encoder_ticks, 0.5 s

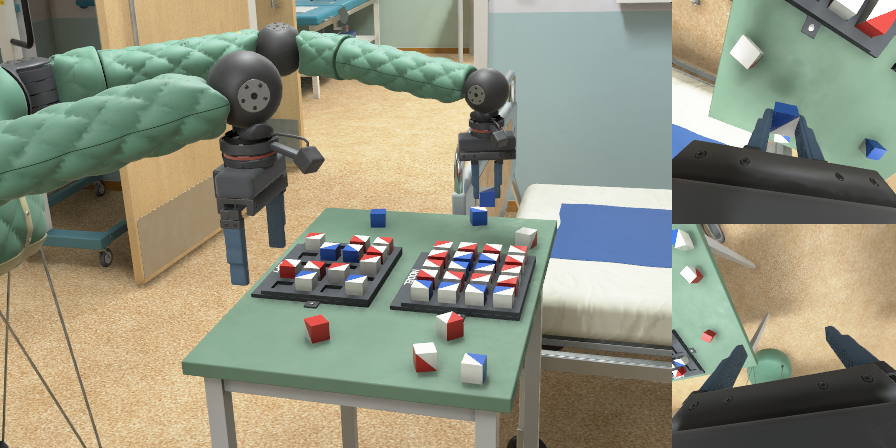R joints 100 52 -88 90 -84 100 -142, 846 -373 271, 0 0 -100, 0 -100 0, 110. L joints 96 40 -104 60 98 -82 -58, 1000 432 94, 1 0 -100, -98 -22 -1, 31. Torso joints 539. Camera 1277 -1334 695, -30 89 -35, 95 30 -5
3191,2642,1045,3069,1093,3183,435,110,3137,2502,867,2735,3169,1110,1390,31,539

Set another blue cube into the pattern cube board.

3191,2641,1045,3068,1093,3183,434,110,3164,2550,857,2959,3153,1118,1798,21,539
